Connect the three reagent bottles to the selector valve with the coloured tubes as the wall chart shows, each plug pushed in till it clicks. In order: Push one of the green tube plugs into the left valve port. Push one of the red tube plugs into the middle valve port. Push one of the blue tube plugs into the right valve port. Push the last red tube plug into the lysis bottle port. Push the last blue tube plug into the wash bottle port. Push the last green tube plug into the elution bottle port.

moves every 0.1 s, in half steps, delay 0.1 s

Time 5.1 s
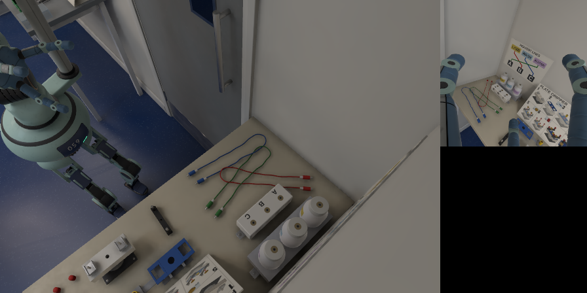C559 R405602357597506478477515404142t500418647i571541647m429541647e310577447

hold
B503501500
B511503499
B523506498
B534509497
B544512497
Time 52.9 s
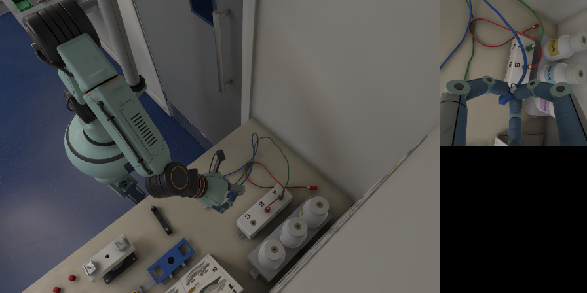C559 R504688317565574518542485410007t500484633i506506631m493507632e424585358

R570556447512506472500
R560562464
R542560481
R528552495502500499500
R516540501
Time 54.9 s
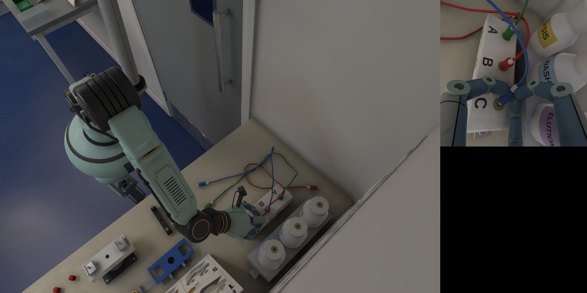C559 R519710308574564520538486409007t500484633i507506632m494507632e438605340

R487508495
R483506492
R480506489
R479508488
R480510489
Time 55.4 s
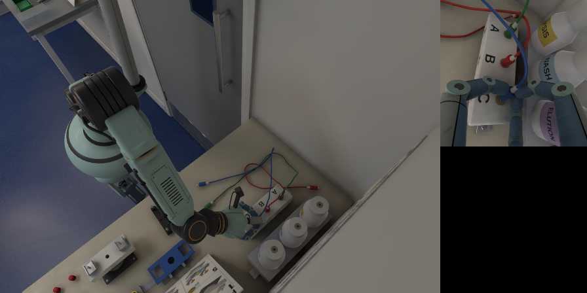C559 R516709307574564521538486409007t500484633i507506631m496508632e437604340

hold
R494510495
hold
hold
R497512495t500515490i485490488m511488488
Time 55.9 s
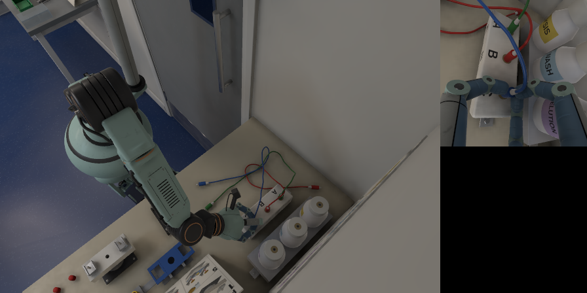C559 R515710307574564521538486409007t500484634i507506631m496508631e437604339

R497516495501500502500t500519487i481487483m515486483
R497518495t500519486i480487482m516485482
R498518494
R497518495
R497520495
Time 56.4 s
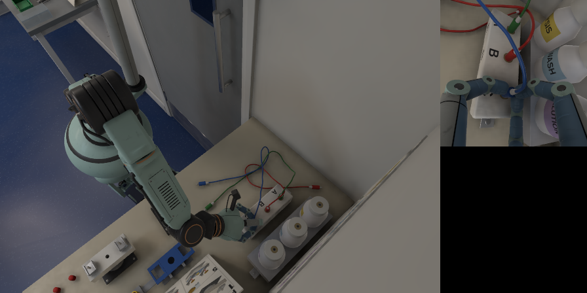C559 R515711307574564521538487408007t500484634i508505631m496508631e437605338

hold
hold
R498522494501500502500
R498524494
R498526494501500502500
R498528494
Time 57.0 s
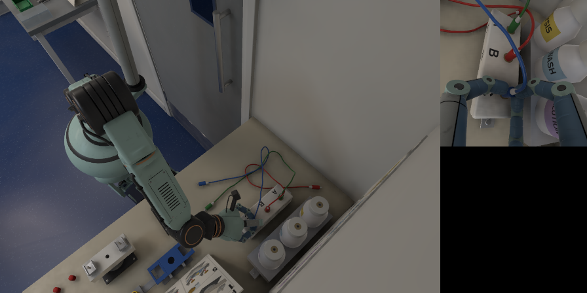C559 R515711307574564522538488408007t500484634i508505631m497508631e437606338

hold
R499530496
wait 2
R499514496t500511494i488493492m508492492
R501502497t500501500i499499500m500500501
R499500498t500498500i501501500m498501500
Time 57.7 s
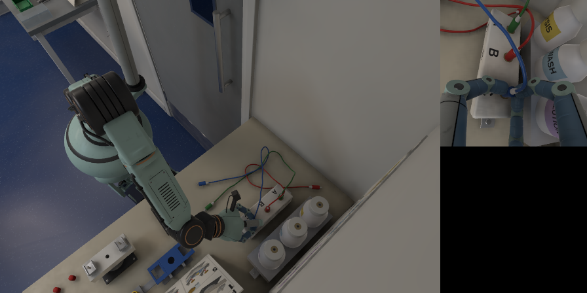C559 R515711307573564522538488408007t500483634i508505631m497507631e437606338

R499502498500500500500t500496499i503502500m497502499
R496502498t500495498i507503500m491504499
R491500497t500500499i503501501m493501501
R478494493499500506500t500496499i508504501m485505502
R466488489496500512500t500498500i506504501m484505503
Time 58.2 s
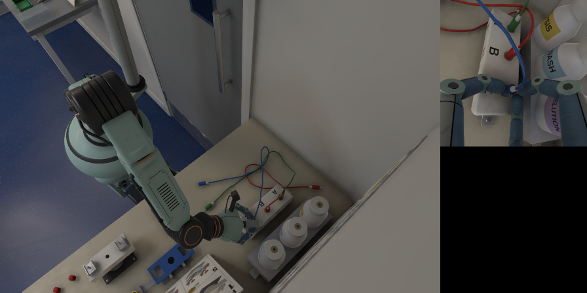C559 R514711306573565522538488408017t500479633i514508632m492510630e436604339

R452476487494500516500t500495500i508505501m485504502
R441466485495500521500m493501501
R440458483495500521500t500498500m498499500
R447456483495500518500m501499500
R469472490498500511500
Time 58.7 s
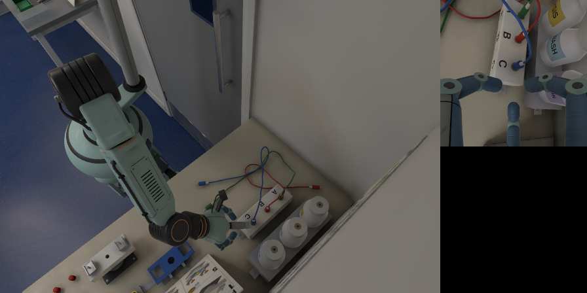C559 R499703302562577518539490409036t500474633i522513633m477513633e427594345

hold
R500500500
hold
R500496500
R507474503498498501500
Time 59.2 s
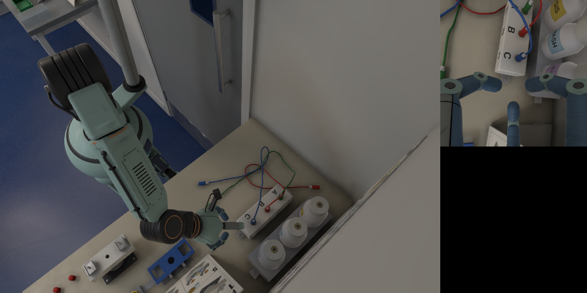C559 R496700301559579518540491409036t500474633i522513633m477513633e427593345

R517448508494492499500
R538434520484478494500
R560432531473462492500
R581444544464452493500
R597458550459446497500
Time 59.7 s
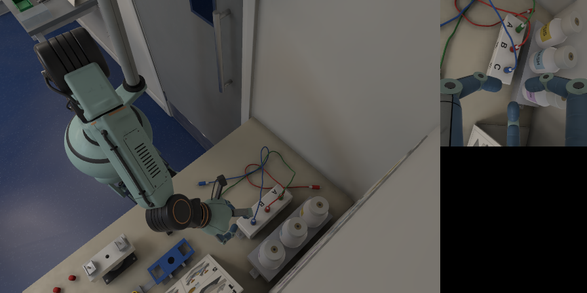C559 R504687305559579518553479418036t500474633i522513633m477513633e426589352

R602474554458444507500
R605488554457446515500
R609500556459446518500
R607510557462446519500
R606524556464444522500
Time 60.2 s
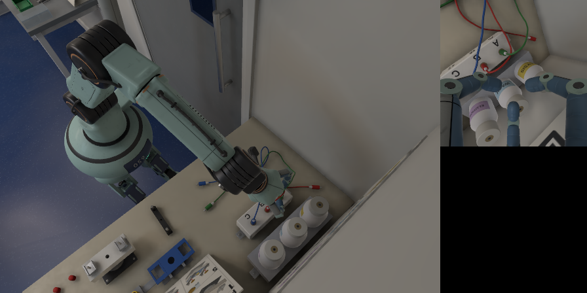C559 R535681321540591511589464474036t500474633i522513633m477513633e444597359

R602536554468442524500
R591546547474448523500
R579552541478456520500
R567560534485466517500
R555568528490478514500
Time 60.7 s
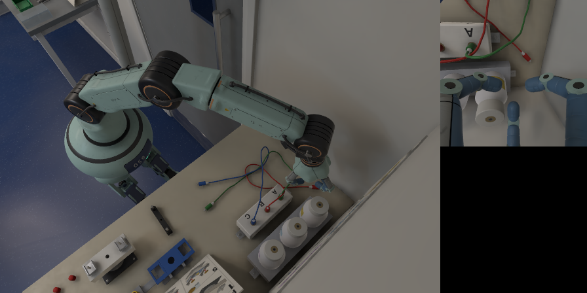C559 R557691332518598501596483523036t500474633i522513633m477513633e466619363

R541576521
R530580516498498501500
R517568508
R509554503
R504528499
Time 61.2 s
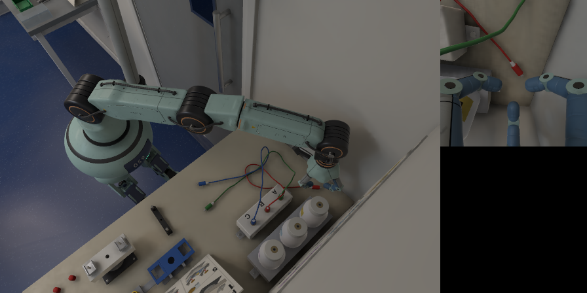C559 R567712338510599498594491534036t500474633i522513633m477513633e478650365

hold
hold
hold
R500518500500498500500
R497534499500496500500
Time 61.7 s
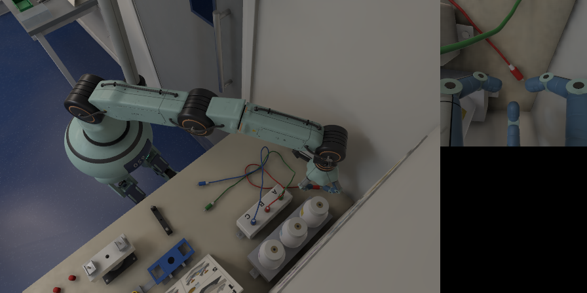C559 R568716338511599498594490534036t500474633i522513633m477513633e478651365

R497542499500496500500
R499538498500496500500
R500536500
R500528500
R500520500
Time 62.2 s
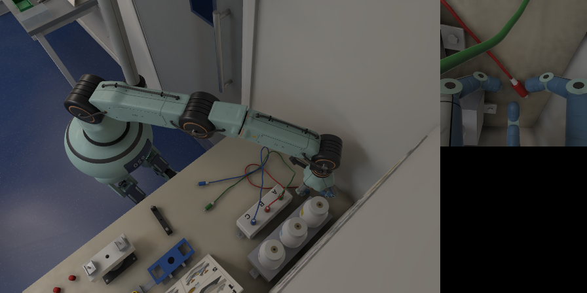C559 R567726338511599499593491537036t500474633i522513633m477513633e479654365

R500516500
R500510500
hold
Rt500504501i496497500m505498500
hold
Ri496497500m505498500
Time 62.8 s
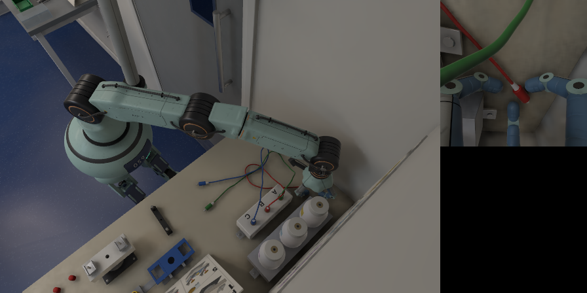C559 R567727338510599498593491537034t500476631i522513633m478512633e479655365

Rt500502502i496498501m504497500
Ri496498501m504497500
Rt500502502i496498501m504497500
Rt500502501i496497500m505497500
Rt500503501i499500500m501500500
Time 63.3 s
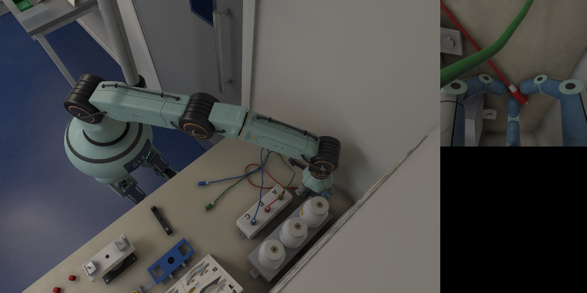C559 R567727338510599498593491537020t500481632i515509633m485509633e479654365

Rt500503501
Rt500499501i499500500m502500499
Rt500502499i493496497m508496496
Rt500505496i488493492m513493491
Rt500509495i485492489m516491488
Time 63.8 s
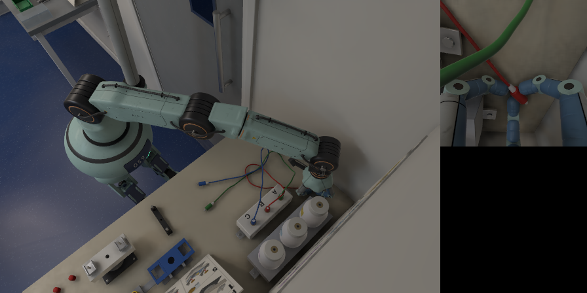C559 R567727338511599498593491537016t500484631i514508632m486507633e479654365

Ri485492490
R499502498m513496492
R499498498i485492491m513498493
R502490499t500506497
R500484500i485491490
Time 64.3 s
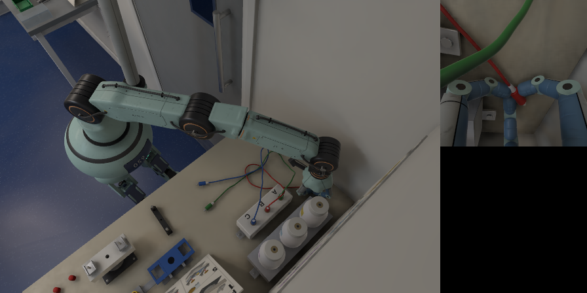C559 R567727338511599499593491537009t500488629i513507632m490500630e479654365

R500476500i484491490m513498492
R500468500t500506497m514498492
R500460500
R500452500t500507497i484490489
R501462502t500507496i483490488
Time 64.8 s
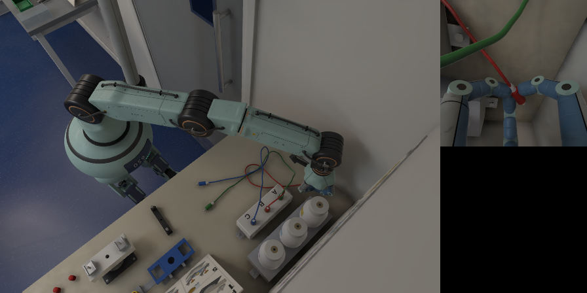C559 R567719338511599498593491537008t500488630i513508633m490499631e478650365

R500482500
Rm515498491
R500500500
hold
R500498500
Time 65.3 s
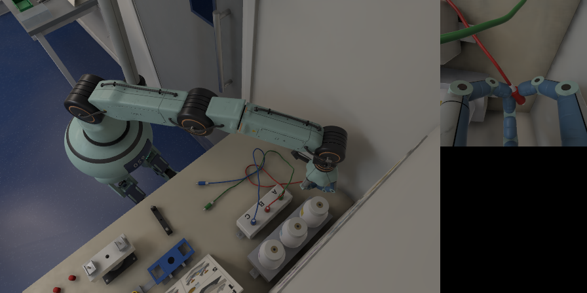C559 R567715338511599498593491537008t500489630i512508633m491498631e478650365

R500480500499500498500
R499454498499502496500
R498430497504512488500
R496422491505526479500
R492426488511542473500
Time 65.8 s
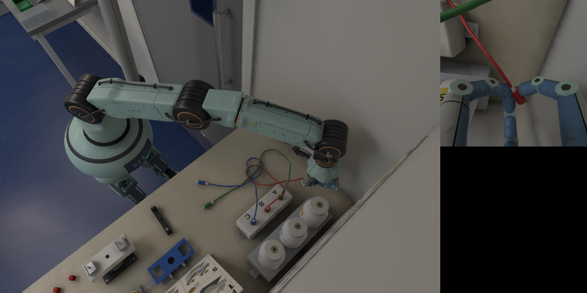C559 R567706337515599499593486533008t500489630i512508633m491498631e475639365

R492434488516554470500
R493444486521562471500
R493454486525564473500
R491460484530562472500
R493462483532562473500
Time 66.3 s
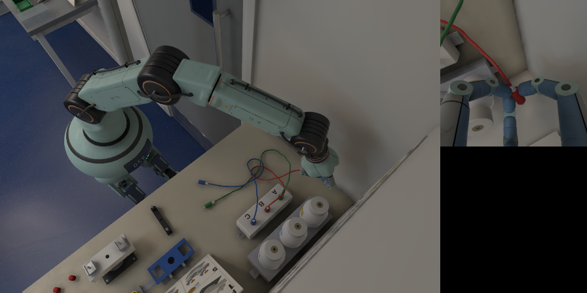C559 R566688334543590499587459474008t500489630i512508633m491498631e459610364

R492466481537560472500
R492470481540558473500
R491474480542556473500
R492478481543554475500
R494482480545548477500
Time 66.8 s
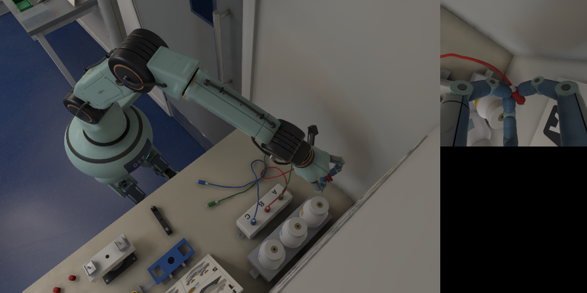C559 R564680329563578500550459424008t500489630i512508633m491498631e452601363

R494486485543540478500
R493490483541538479500
R496490483540534480500
R496492483545536481500
R495494482554540483500
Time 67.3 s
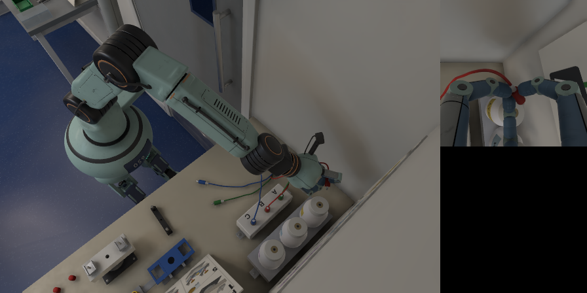C559 R563675324578563501509490401008t500489630i512508633m491498631e447598361

R495494479561542487500
R497496478565544492500
R497498478568546497500
R497502478569544498500
R499510474566542501500
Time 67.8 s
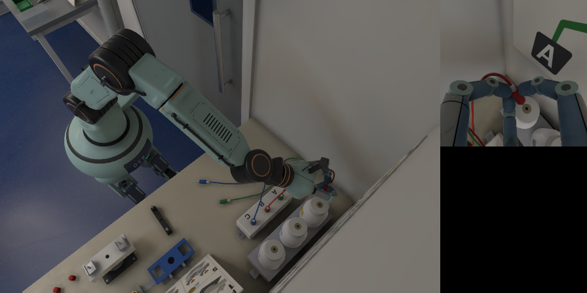C559 R562674319584554501472546416008t500489630i512508633m491498631e445598358

R501520473562540501500
R505528479542528501500
R510532486
R509524492
R503508498500500500500
